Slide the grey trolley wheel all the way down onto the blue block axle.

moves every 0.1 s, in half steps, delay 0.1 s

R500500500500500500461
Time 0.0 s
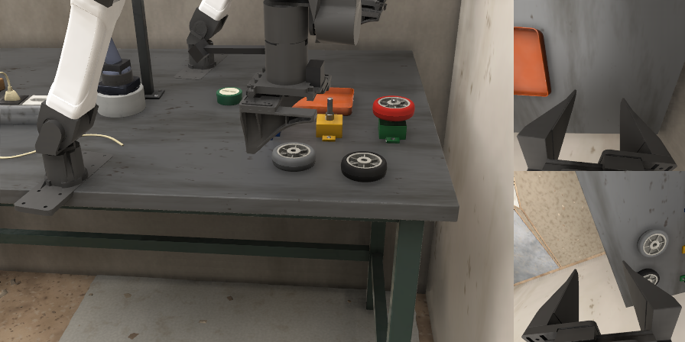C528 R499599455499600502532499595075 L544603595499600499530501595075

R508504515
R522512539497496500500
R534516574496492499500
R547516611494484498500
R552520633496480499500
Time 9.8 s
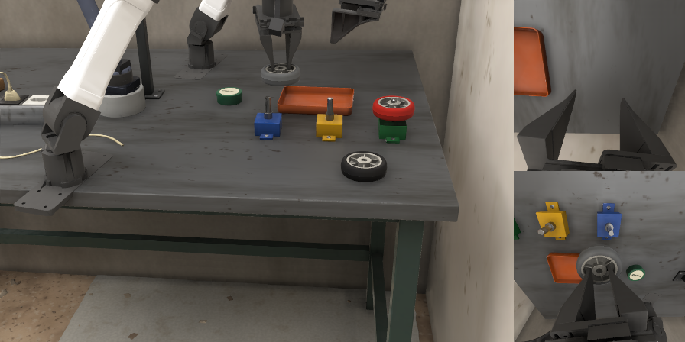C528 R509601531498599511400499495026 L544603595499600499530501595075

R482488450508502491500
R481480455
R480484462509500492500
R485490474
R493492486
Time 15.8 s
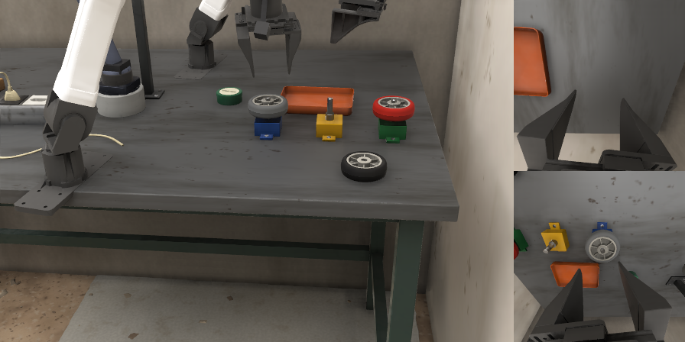C528 R505596522503599513400503497072 L544603595499600499530501595075

hold
hold
hold
hold
hold
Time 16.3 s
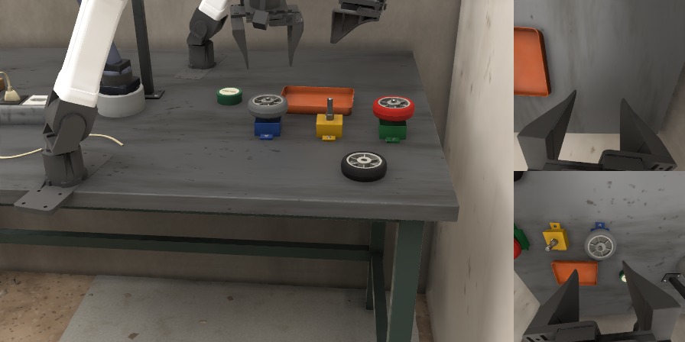C528 R504593521500599512400500497074 L544603595499600499530501595075

hold
hold
hold
hold
hold
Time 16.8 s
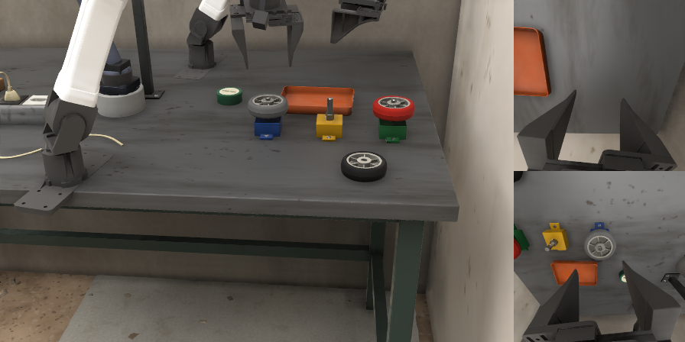C528 R504593521500599512400500497074 L544603595499600499530501595075

hold
hold
hold
hold
hold
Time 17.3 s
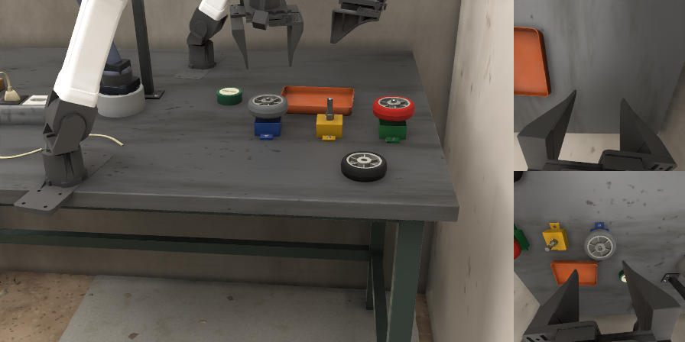C528 R504593521500599512400500497074 L544603595499600499530501595075

done
